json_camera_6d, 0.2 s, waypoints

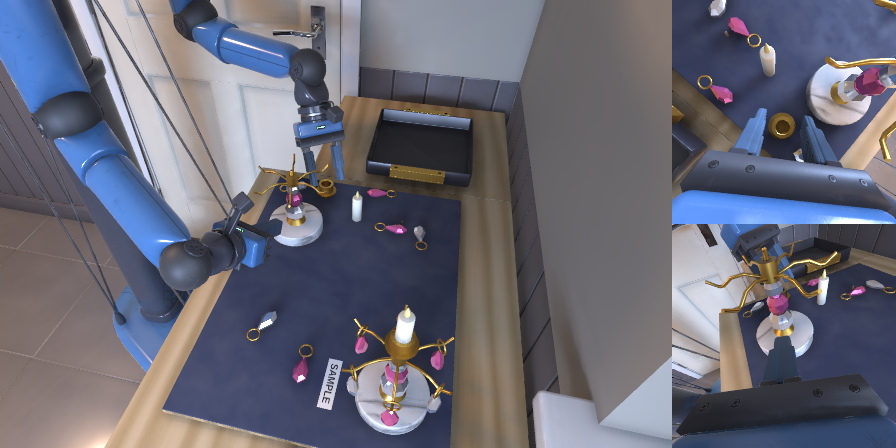R -117 7 839, 46 -24 86, 86 35 -37, 0. L -20 -101 949, 17 94 31, -94 24 -23, 49. Base. Camera 668, 0 -71 -71
{"right": {"position": [-0.117, 0.007, 0.839], "rotation": [0.215, -0.905, -0.367, 0.861, 0.353, -0.366], "gripper": 0.000}, "left": {"position": [-0.020, -0.101, 0.949], "rotation": [0.295, 0.252, -0.922, -0.941, 0.244, -0.234], "gripper": 0.049}, "base": [0.000, 0.000, 0.000]}

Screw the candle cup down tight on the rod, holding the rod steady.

{"right": {"position": [-0.117, 0.007, 0.839], "rotation": [0.219, -0.907, -0.358, 0.863, 0.352, -0.363], "gripper": 0.000}, "left": {"position": [-0.021, -0.091, 0.958], "rotation": [0.299, 0.250, -0.921, -0.941, 0.239, -0.240], "gripper": 0.049}, "base": [0.000, 0.000, 0.001]}
